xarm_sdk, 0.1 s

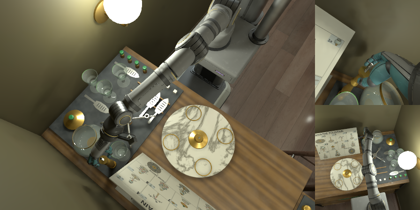R 768 -36 197, 26 14 -95, 94 -26 22, 39, tips 13 14 104, 20 65 105, 5 65 105. Base. Camera 723 183 1044, -27 -21 -94, -60 80 0
arm.set_servo_cartesian([767.8, -36.4, 197.0, 167.1, -11.5, 77.2])
arm.set_gripper_position(407)
arm.move_thumb(13.0, 13.9, 104.2)
arm.move_index(19.7, 65.1, 105.0)
arm.move_middle(5.4, 65.2, 105.2)
base.move(0.0, 0.0, 0.0)

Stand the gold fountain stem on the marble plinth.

arm.set_servo_cartesian([767.7, -36.5, 197.0, 167.1, -11.5, 77.2])
arm.set_gripper_position(324)
arm.move_thumb(13.0, 17.9, 104.1)
arm.move_index(19.7, 60.1, 105.0)
arm.move_middle(5.4, 60.2, 105.2)
